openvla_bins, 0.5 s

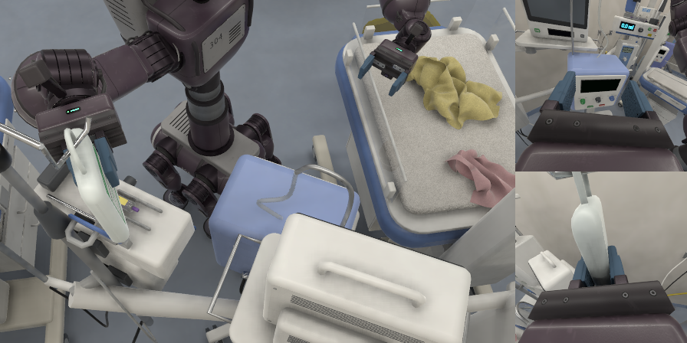R -198 6 584, 39 81 -44, -92 34 -20, 24. L 290 -221 1141, -60 70 -39, -80 -53 28, 75. Camera 1507, 1 -48 -88

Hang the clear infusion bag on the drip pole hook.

127 130 128 128 128 128 0 128 128 128 128 128 128 204
